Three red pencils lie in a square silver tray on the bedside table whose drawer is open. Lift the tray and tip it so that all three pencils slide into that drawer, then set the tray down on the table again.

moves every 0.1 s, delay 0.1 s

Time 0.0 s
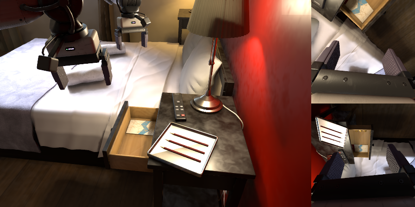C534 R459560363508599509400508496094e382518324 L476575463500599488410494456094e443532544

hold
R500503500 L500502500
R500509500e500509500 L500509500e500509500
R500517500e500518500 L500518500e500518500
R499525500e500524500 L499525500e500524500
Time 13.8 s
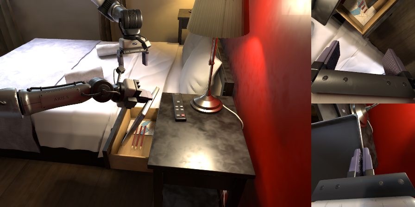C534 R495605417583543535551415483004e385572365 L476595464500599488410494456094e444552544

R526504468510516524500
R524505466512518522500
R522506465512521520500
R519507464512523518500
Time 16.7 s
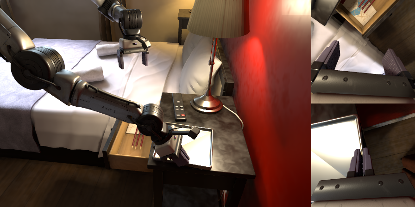C534 R521634368556582486477500403007e423560384 L476595464500599488410494456094e444552544

hold
hold
R500496500500500500540
R499489500
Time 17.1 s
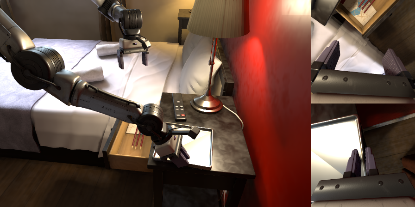C534 R521634368556582486477500403018e422560384 L476595464500599488410494456094e444552544

R496478500
R489465502
R480457505
R472456507
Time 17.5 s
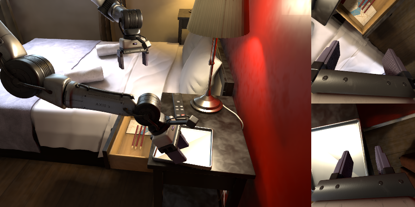C534 R518623369556582486477500403054e415565382 L476595463500599488410494456094e444552544

R471462507
R476471506
R484482504
R493493502
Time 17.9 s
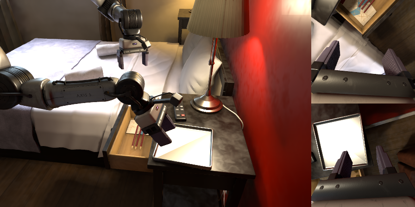C534 R507608371556582486477500403054e401572380 L476595464500599488410494456094e444552544

hold
R501500500
hold
hold
